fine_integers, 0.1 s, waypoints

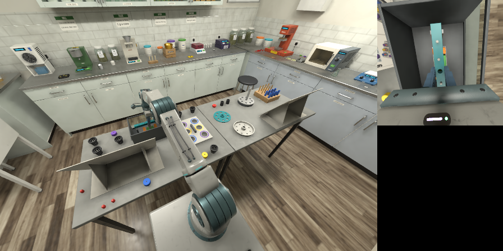R 748 96 974, 0 15 -99, 100 1 0, 21. Base. Camera -3 115 1622, 64 -30 -71, -42 -91 0
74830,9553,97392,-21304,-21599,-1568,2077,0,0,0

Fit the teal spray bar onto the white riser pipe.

74807,9654,96282,-21231,-21743,-1462,976,-9,-1,1
